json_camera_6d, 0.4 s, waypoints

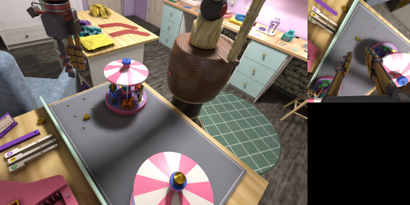R -272 -119 563, -10 70 71, 19 -68 71, 38. Camera 618, 12 -71 -70
{"arm": {"position": [-0.272, -0.119, 0.563], "rotation": [-0.977, -0.205, 0.064, 0.190, -0.683, 0.705], "gripper": 0.038}}

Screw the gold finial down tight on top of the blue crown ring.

{"arm": {"position": [-0.294, -0.002, 0.674], "rotation": [-0.983, -0.182, 0.022, 0.143, -0.685, 0.714], "gripper": 0.038}}
